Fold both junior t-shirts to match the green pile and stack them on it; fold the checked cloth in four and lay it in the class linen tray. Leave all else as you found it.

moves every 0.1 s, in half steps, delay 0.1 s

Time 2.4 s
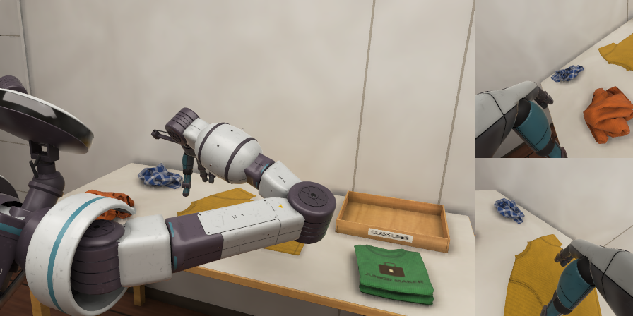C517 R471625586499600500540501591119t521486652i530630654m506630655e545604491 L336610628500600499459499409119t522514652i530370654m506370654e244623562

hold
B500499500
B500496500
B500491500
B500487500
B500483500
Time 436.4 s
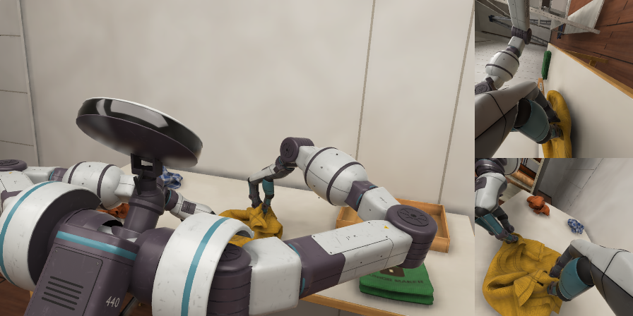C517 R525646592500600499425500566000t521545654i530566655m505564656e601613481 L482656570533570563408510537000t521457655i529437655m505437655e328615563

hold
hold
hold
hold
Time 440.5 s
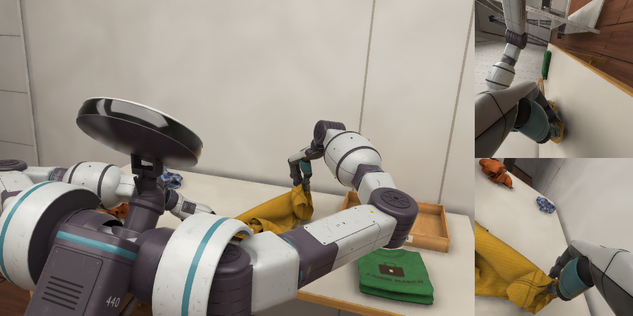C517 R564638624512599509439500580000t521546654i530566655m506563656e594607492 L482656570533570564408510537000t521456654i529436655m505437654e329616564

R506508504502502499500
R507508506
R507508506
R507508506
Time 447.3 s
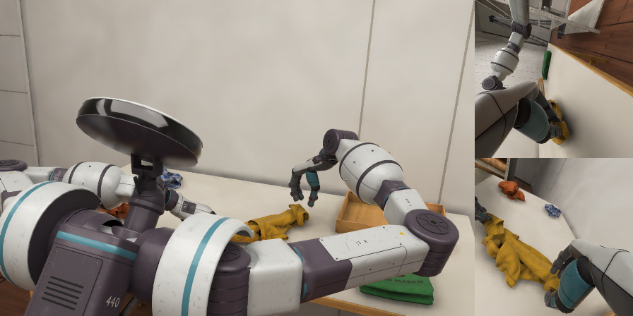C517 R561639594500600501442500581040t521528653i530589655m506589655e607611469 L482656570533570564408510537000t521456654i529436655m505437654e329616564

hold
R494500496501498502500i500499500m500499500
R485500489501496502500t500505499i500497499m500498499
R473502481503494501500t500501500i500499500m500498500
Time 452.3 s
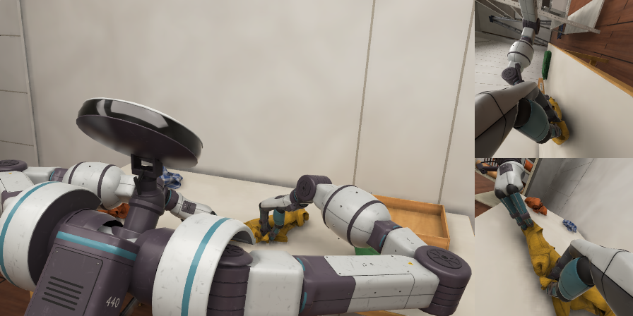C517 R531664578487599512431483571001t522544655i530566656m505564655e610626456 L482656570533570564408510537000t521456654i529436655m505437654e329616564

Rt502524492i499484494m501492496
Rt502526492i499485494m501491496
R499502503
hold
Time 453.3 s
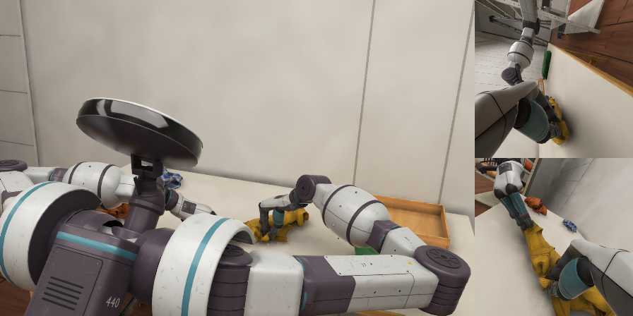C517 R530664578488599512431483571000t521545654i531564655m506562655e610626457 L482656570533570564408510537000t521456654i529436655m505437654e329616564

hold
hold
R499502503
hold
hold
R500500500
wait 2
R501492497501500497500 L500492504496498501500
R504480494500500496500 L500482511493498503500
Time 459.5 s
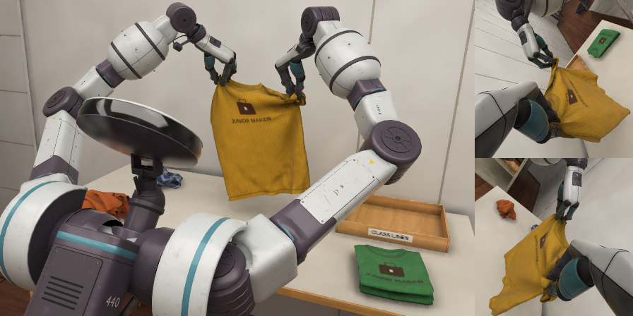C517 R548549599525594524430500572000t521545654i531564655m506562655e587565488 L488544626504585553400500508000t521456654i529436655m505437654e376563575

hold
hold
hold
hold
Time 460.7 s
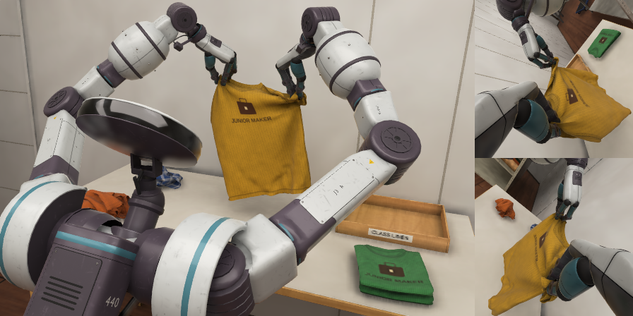C517 R550549601525594525431499572000t521545654i531564655m506562655e587565488 L489544627504585553400500508000t521456654i529436655m505437654e377563575

R540520546510502498500e502512506 L537510550507500495500
R544520551510502498500e501512508 L541510555507502497500e535504506
R544518551510502498500e498514512 L539506553507502497500e536500505
R542518550512502497500e499516513 L540504551509502494500e537506507
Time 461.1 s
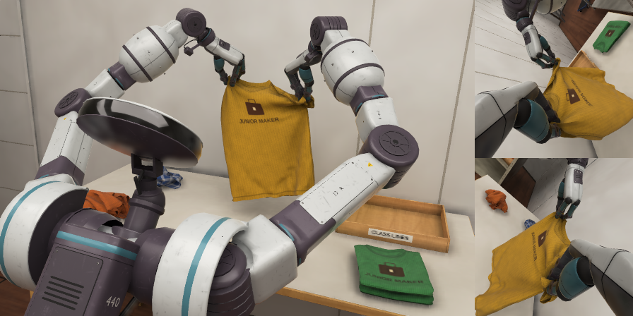C517 R558553611526592530432495573000t521545654i531564655m506562655e587568490 L497546638507583556400502509000t521456654i529436655m505437654e384565577

R542520552512502497500e499518513 L541508553509500494500e536508505
R544518551512502497500 L539508555509500494500
R544520551512502497500 L541508553509502494500
R544520551512502497500 L541508553509502494500
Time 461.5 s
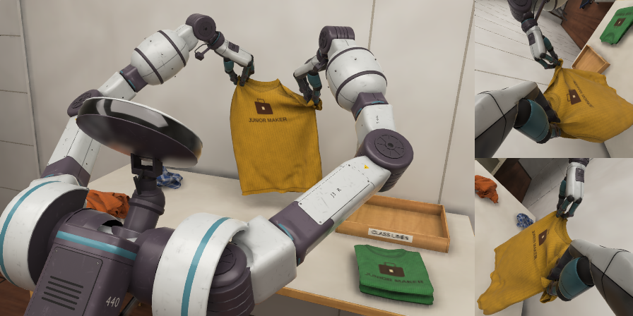C517 R568557623528589537433490574000t521545654i531564655m506562655e586571493 L506547650510579560401506509000t521456654i529436655m505437654e393565578

R542520552511500496500 L541506553509502496500
R544520551511502496500 L539508553509502496500
R544520551511502496500e489510520 L541508553509500494500e547500498
R542518552511502496500e485508521 L541506553509500494500
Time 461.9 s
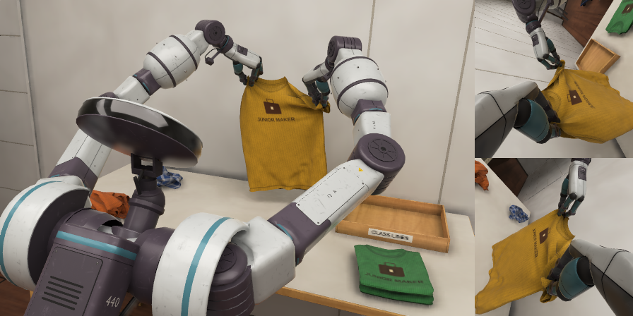C517 R577562634530585543433486573000t521545654i531564655m506563655e584575498 L515549662513576564401508511000t521456654i529436655m505437654e404567579

R541518548511502496500e486510519 L537504550509502496500
R533514539509500496500 L529504540507502497500
R522510528506500498500 L522502528506500498500
R512504513 L510500513
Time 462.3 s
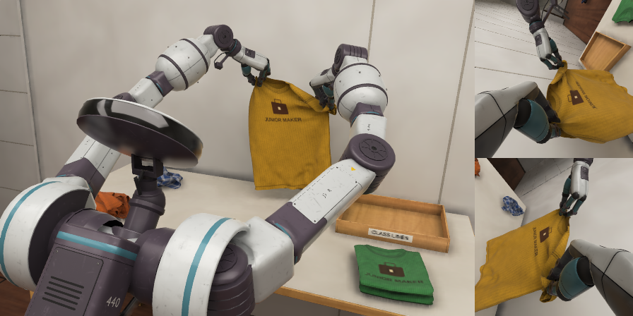C517 R585565644532582548433483572000t521545654i531564655m506563655e580577503 L522550672516573567401510513000t521456654i529436655m505437654e416567578

L501498504
hold
R500498500502500499500
hold
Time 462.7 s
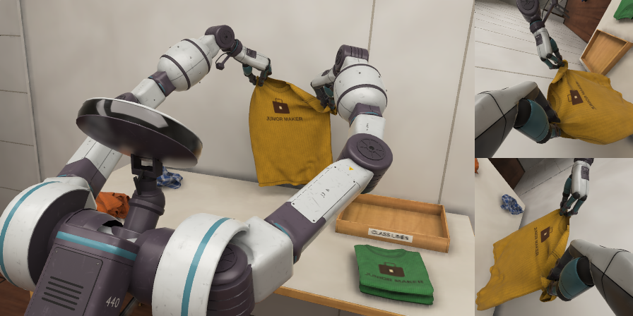C517 R586565645532581549433483573000t521545654i531564655m506563655e579577504 L523550673516572568401510513000t521456654i529436655m505437654e418567577

R500502500
hold
hold
hold
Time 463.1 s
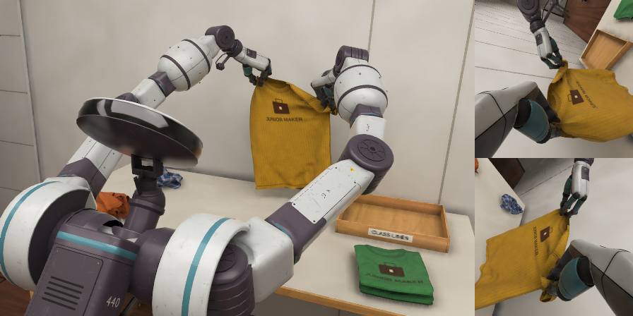C517 R586566645532581549433483572000t521545654i531564655m506563655e579577504 L523550674516572568401510513000t521456654i529436655m505437654e418567577

hold
hold
hold
hold
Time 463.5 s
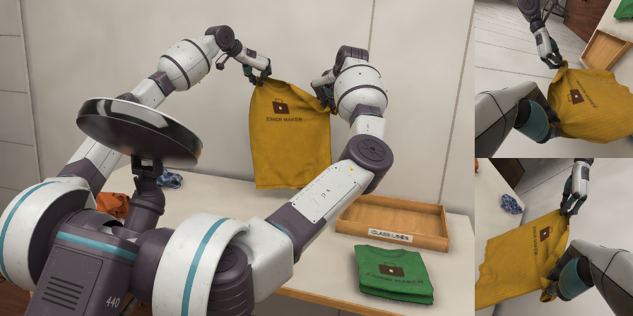C517 R586566645532581549433483572000t521545654i531564655m506563655e579577504 L523550673516572568401510513000t521456654i529436655m505437654e418567577

hold
hold
hold
hold
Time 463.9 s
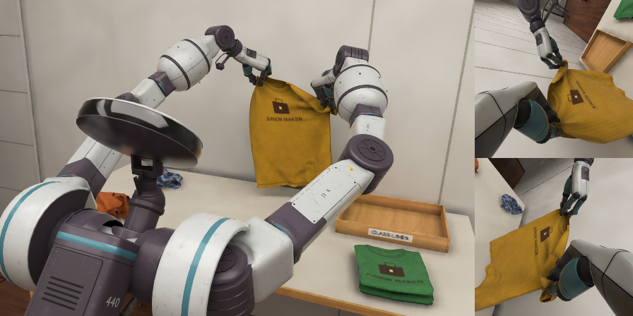C517 R586566645532581549433483572000t521545654i531564655m506563655e579577504 L523550673516572568401510513000t521456654i529436655m505437654e418567577

hold
hold
hold
hold
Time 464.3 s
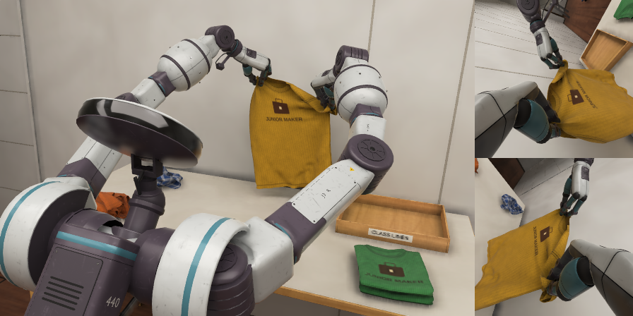C517 R586566645532581549433483572000t521545654i531564655m506563655e579577504 L523550673516572568401510513000t521456654i529436655m505437654e418567577

hold
hold
hold
hold
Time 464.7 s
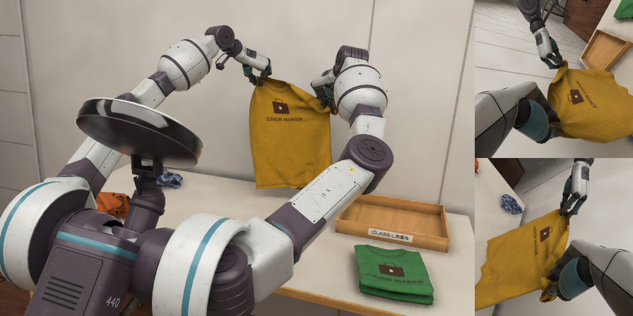C517 R586566645532581549433483572000t521545654i531564655m506563655e579577504 L523550673516572568401510513000t521456654i529436655m505437654e418567577

hold
hold
hold
hold
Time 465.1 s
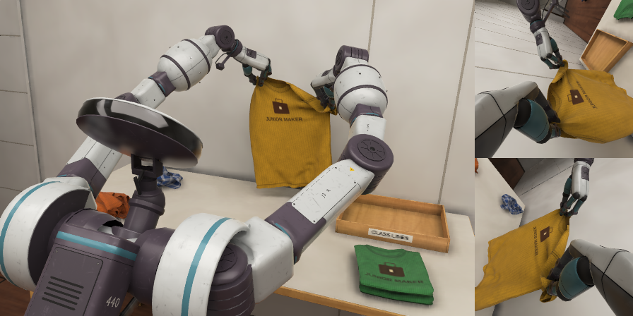C517 R586566645532581549433483572000t521545654i531564655m506563655e579577504 L523550673516572568401510513000t521456654i529436655m505437654e418567577

hold
hold
hold
hold
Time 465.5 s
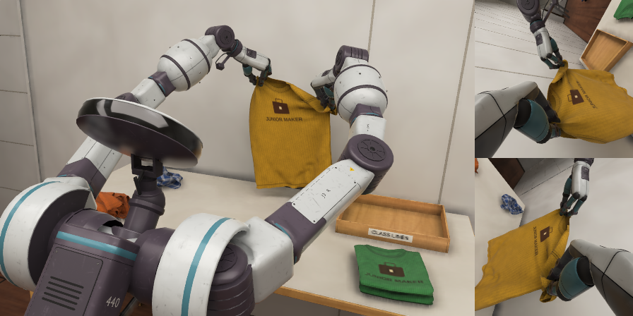C517 R586566645532581549433483572000t521545654i531564655m506563655e579577504 L523550673516572568401510513000t521456654i529436655m505437654e418567577

hold
hold
R499506498 L499506496
R496512495 L497512493
R496518491499500503500 L496518489
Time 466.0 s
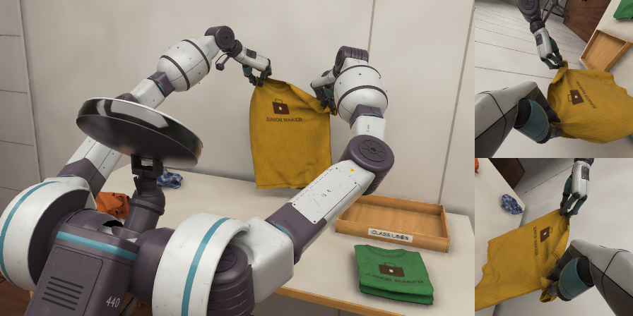C517 R586566645532581549433483572000t521545654i531564655m506563655e580578504 L523551673516572568401510513000t521456654i529436655m505437654e417567578

R495522487 L495522487502502499500
R494526485499500503500 L491526482
R491530482497500503500 L489530478
R491532478497500503500 L488534475
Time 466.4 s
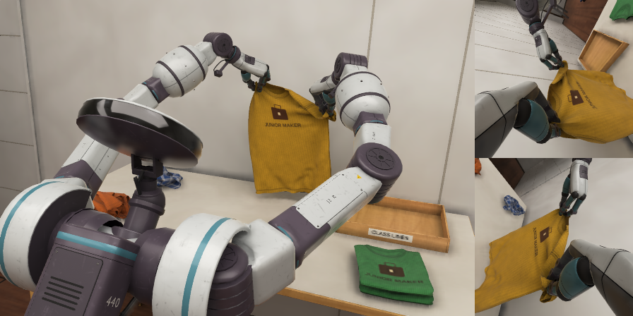C517 R584572642531582548434482573000t521545654i531564655m506563655e584582501 L521556669516571569401510513000t521456654i529436655m505437654e410572580

R488536475497500503500 L485538469e448522510
R488538470495502504500 L483536464498500501500e447514506
R487534467493502505500 L482536460496498501500
R485536467493500505500 L482538460494498502500
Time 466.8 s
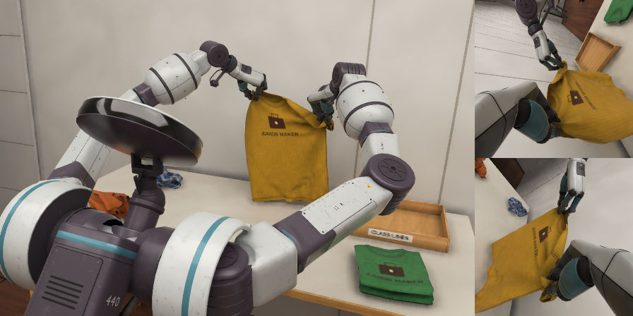C517 R582579636530584546435483574000t521545654i531564655m506563655e590587495 L518564662516571569401510513000t521456654i529436655m505437654e399576582

R485534467493500503500e522512470 L482536460494498502500
R487536467493502503500e522508470 L480538461495498504500
R484532465493502505500 L479536459495498504500
R484534465493500505500 L481536458
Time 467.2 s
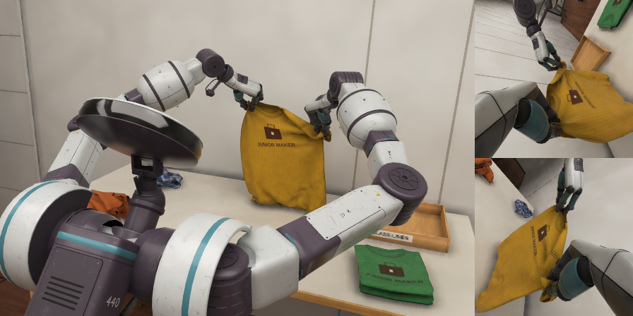C517 R578587629528587542436485575000t521545654i531564655m506563655e595590489 L514572653513573567401508511000t521456654i529436655m505437654e389580583

R487534467493500505500 L482536460496500501500
R487536467491500506500 L482538460e461516499
R487536468491500506500 L482538460496502501500e462514498
R485534467491500504500 L482536460e464512497
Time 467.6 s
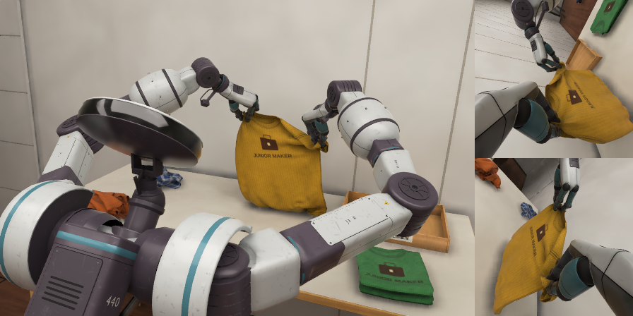C517 R575595621525589537437486576000t521545654i531564655m506563655e599594483 L510580644512574566401507510000t521456654i529436655m505437654e381584583

R485538467491500504500 L480540461497502503500
R485534467493498505500 L482540462
R487534467493498505500 L482540462496500501500
R487534467491500506500 L482538460496500501500
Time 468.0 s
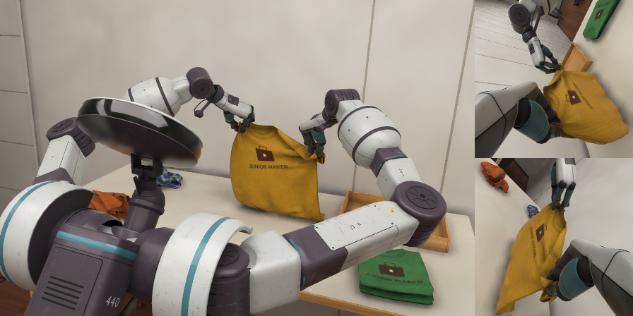C517 R572603614523592532436489576000t521545654i531564655m506563655e602598478 L506589635512575565401506511000t521456654i529436655m505437654e373588582

R484534465491500504500 L479534459
R484534465493498503500 L479538459496502501500e469508493
R484534465493498505500e512510476 L482538460
R486536465493500505500e512508471 L482536460
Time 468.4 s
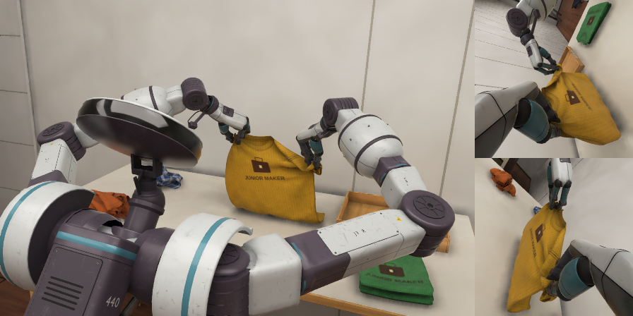C517 R568610606520594528436491576000t521545654i531564655m506563655e605601473 L502597626512576563401506512000t521456654i529436655m505437654e366591581

R487534467495500504500 L482538460497500503500
R485534467495498504500 L482538460
R486534465493498505500 L482538460
R484534465493498503500 L482538460
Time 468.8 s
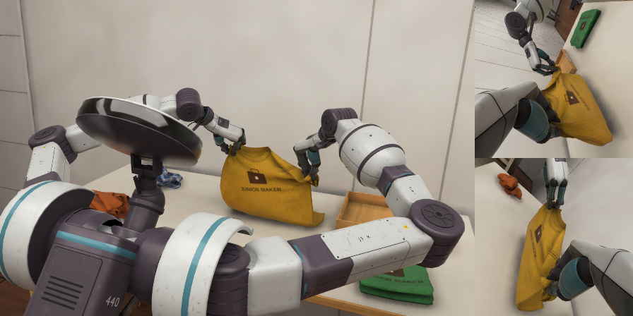C517 R565618598517596524436492576000t521545654i531564655m506562655e608604467 L498605617511577563401504512000t521456654i529436655m505437654e360594579

R484534465493500503500 L479538459496502501500
R484532465493500505500 L481536458
R484532465495498504500 L482536460499500503500
R486532465495498504500e508508473 L482538460499500503500
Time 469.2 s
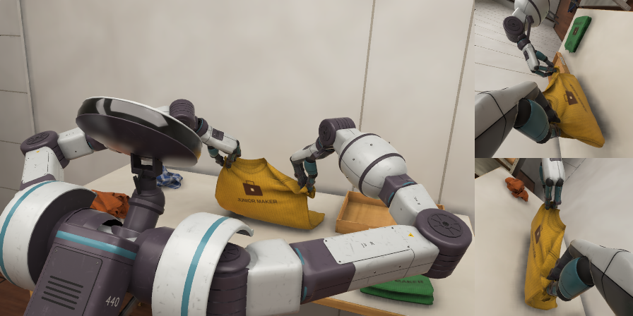C517 R561625590514597520436494576000t521545654i531564655m506562655e610607462 L494613608511578562401504513000t521456654i529436655m505437654e354598577

R483532464493500503500e507504475 L482538460497500503500
R483530464493500503500e507508475 L480538461496502501500
R484530465493498503500e506510476 L482536460496502501500e475508493
R486530465493498503500e506510476 L482536460497502503500e480508493
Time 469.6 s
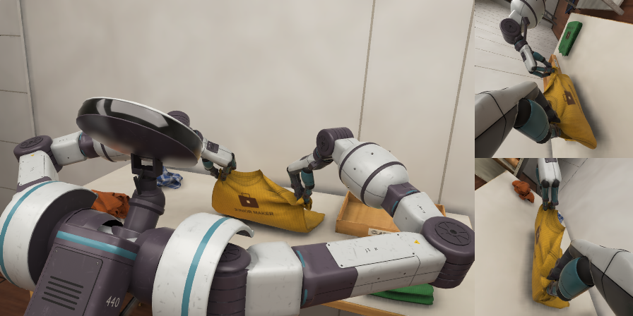C517 R557632582512598516435496576000t521545654i531564655m506562655e612609456 L490622599511579561401503513000t521456654i529436655m505437654e349601575

R485530463493498503500e506510476 L482536460497502503500e482510492
R483530464494498502500e506510476 L481540458494502502500e479512491
R483530464494498502500e504508479 L480536461494502502500
R483530464493498503500e504508479 L480536461494502502500
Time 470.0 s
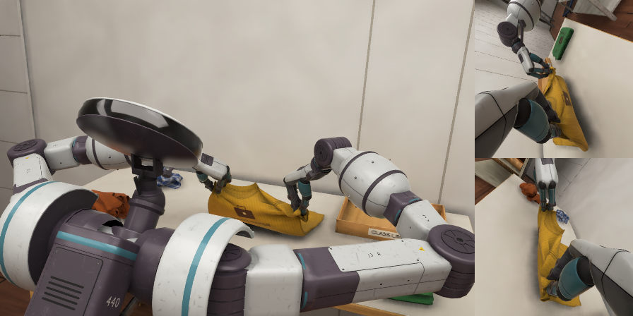C517 R554639574511599512434498575000t521545654i531564655m506562655e613611451 L486630590510581558401502515000t521456654i529436655m505437654e344603573

R483528464493498503500e504508479 L482536460494502502500
R483528464493500505500e504508477 L482536460494504502500
R483526464493500505500e504508477 L482536460494504502500
R483524464495500504500e503506475 L481536458493502503500
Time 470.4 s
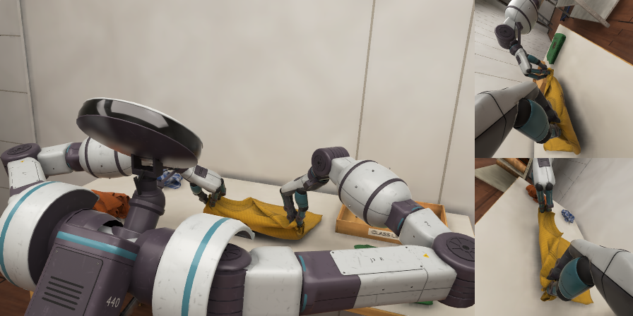C517 R550645566508599507434500575000t521545654i531564655m506562655e614613446 L482638581510583556401501517000t521456654i529436655m505437654e340606571

R485526463495500504500 L479536459493502503500
R486524465496500506500 L481532463493504503500
R485522467494500507500 L483532464492504501500
R487520473493500505500 L485528467492502501500
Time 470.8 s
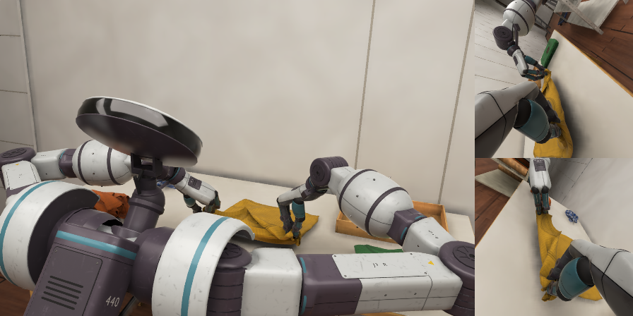C517 R547650558504600504434500575000t521545654i531564655m506562655e615615440 L478646572510585551402500519000t521456654i529436655m505437654e336608569

R490516476495498504500 L485524474493502503500
R491512478497498503500 L488520477493502503500
R493510481497500503500 L492516480494502500500
R495510487 L493512483496502500500
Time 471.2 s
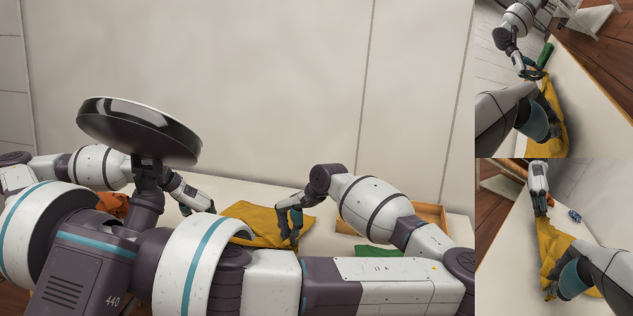C517 R544654552502600501433500574000t521545654i531564655m506562655e615616436 L475651566510588546402500521000t521456654i529436655m505437654e333611567

R496506491497500503500 L494508490496500501500
L496504495
R499500498 L499502498
hold
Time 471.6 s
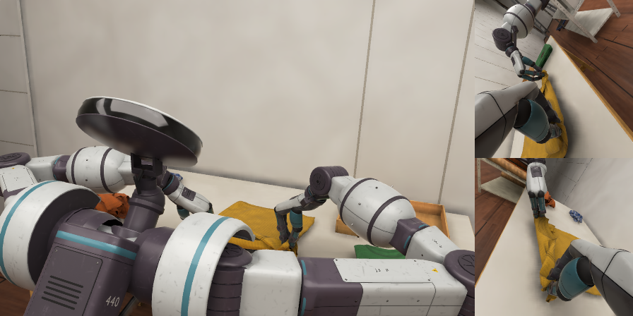C517 R543655550500600500433500575000t521545654i531564655m506562655e615617434 L474652564510589545402500521000t521456654i529436655m505437654e332612566

hold
hold
hold
hold
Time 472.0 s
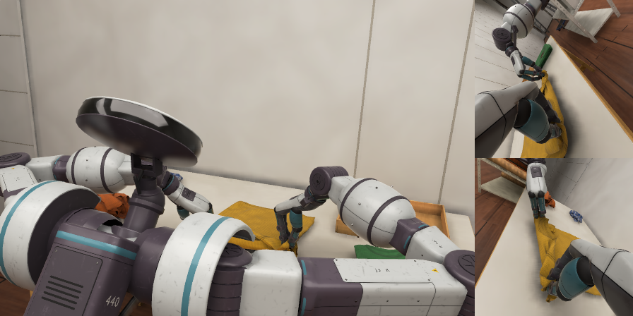C517 R543655550500600500433500575000t521545654i531564655m506562655e615617434 L474652564510589545402500521000t521456654i529436655m505437654e332612566

hold
hold
hold
hold
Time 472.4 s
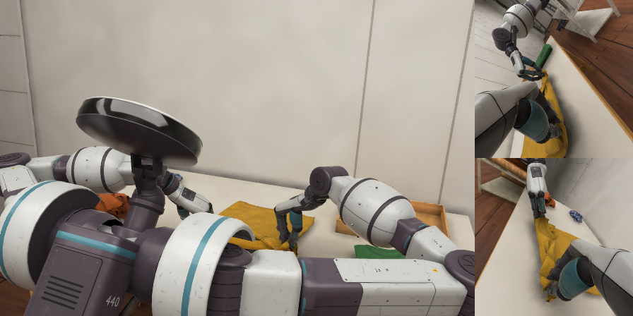C517 R543655550500600500433500575000t521545654i531564655m506562655e615617434 L474652564510589545402500521000t521456654i529436655m505437654e332612566

hold
hold
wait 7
R500502500
R502506499 L498502501498502501500
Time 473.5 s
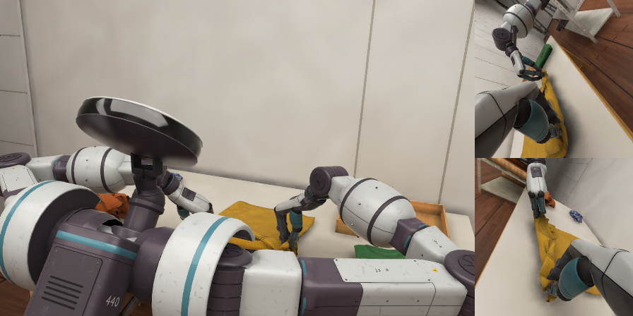C517 R543655550500600500433500575000t521545654i531564655m506562655e615617434 L474652564510589545402500521000t521456654i529436655m505437654e332612566

R504510499 L496504500494502500500
R506512498 L494504500492502501500
R507514497 L494504500490502502500
R507516497502500499500 L493506499491504504500
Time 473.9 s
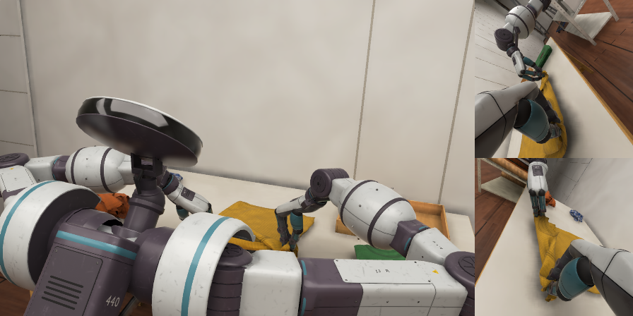C517 R544657550500600500433500575000t521545654i531564655m506562655e615617434 L473653564510591541402500522000t521456654i529436655m505437654e331612566

R507516497 L494506500491504504500
R507514497 L496506500492502501500
R506510498 L496504500492502501500
R504506499 L496502500
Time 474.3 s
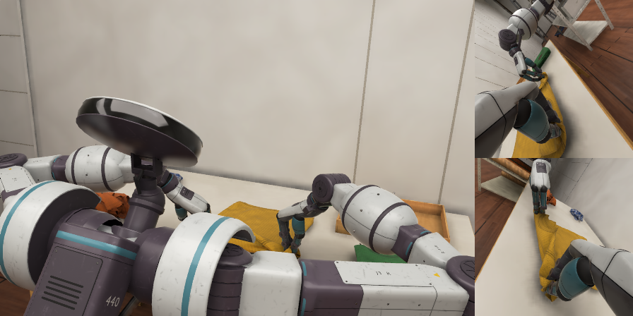C517 R545660550500600500433500574000t521545654i531564655m506562655e615619432 L472654564509593535403501524000t521456654i529436655m505437654e330612565

hold
hold
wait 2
R502498499t502521493i498488495m501495497 Lt502479493i500513495m501504498
R504496499t501506496i499502499m500508499e501490497 L497498499t502493496i500499499m500493499
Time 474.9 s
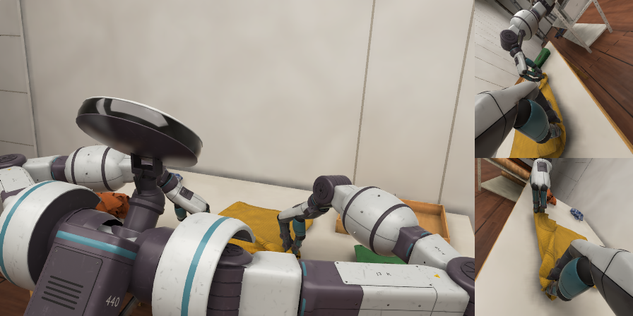C517 R546661549500600500433500574000t521545654i531564655m506562655e615619431 L471655563509594533403501525000t521456654i529436655m505437654e330612565

R504496499t500489499i499518500m500517500 L496496500t501508499i500484500m500482501e497488497
R504494499t500482499i499524500m500519499 L496494500t500515499i500485499m500485500e499492498
R506496498t500479500i499524499m500518499 L497492499t500518500i500482498m501482500e497498499
R506496498t500489500i500511499m500512500 L497496499t500510500i500489499m500491500e499496498
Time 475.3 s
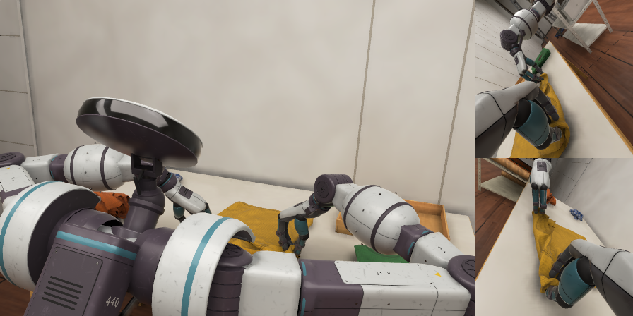C517 R547660549500600501433500574027t521534653i530583655m506580654e615617430 L471654563509594533403501525022t521464653i530422655m505421655e329611564

R506494498t500497500m500506500 L496494500t500503500i500494500e499494496
R506494498i500499500 L496494500m500499500
R504494499i500499500 L497496499
R504496499 L497496499t500499500
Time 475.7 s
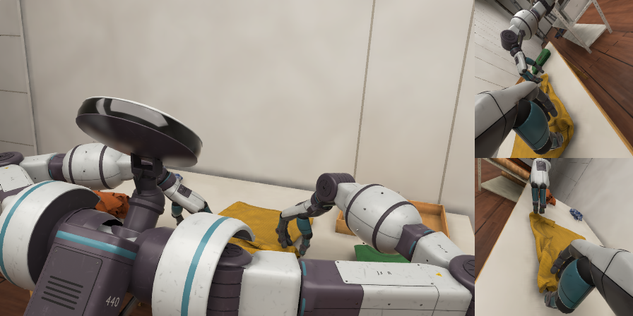C517 R548658548500600501433500575041t521527653i530589654m506589654e616617430 L470653563509594533403501525036t521470653i530414654m506414654e329610564

R504496499 L497496499
R504496499 L497496499
hold
hold
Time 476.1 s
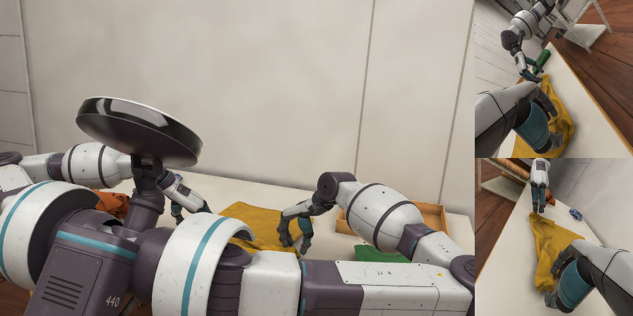C517 R549658548500600501433500575041t521527653i530589654m506589654e616617429 L469652563509594533403501525035t521470653i530414654m506414654e328610563

hold
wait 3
R500484500t500496500i500504500m500504500 L500488500496500501500t500504500i500496500m500496500
R500466500500498500500t500492500i500508500m500508500 L499476498493502503500t500508500i500493500m500492500
R503450501498496501500t500489500i500510500m500510500 L502466499489504504500t500511500i500490500m500490500
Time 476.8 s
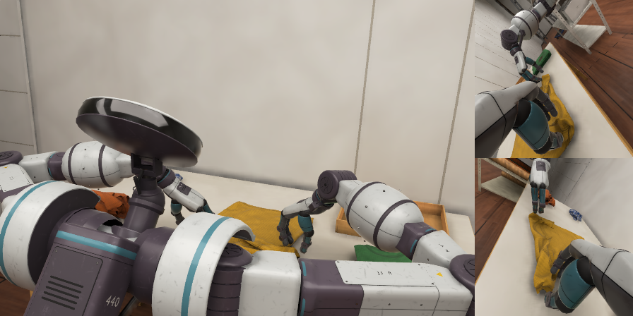C517 R549655548500600501433500574044t521526653i530591654m506591654e616616429 L469650563508595531403500525039t521471653i530412655m506412654e328610563

R501446504497494499500t500488500i500511500m500511500 L506460498487504505500t500512500i500489500m500489500
R500460511498492501500t500489500i500511500m500511500 L511468500489504504500t500512500i500489500m500489500
R499478520498492501500t500489500i500511500m500511500 L516480502493504503500t500511500i500489500m500489500
R499492535498492501500t500489500i500511500m500511500 L523490508494504502500t500511500i500489500m500489500
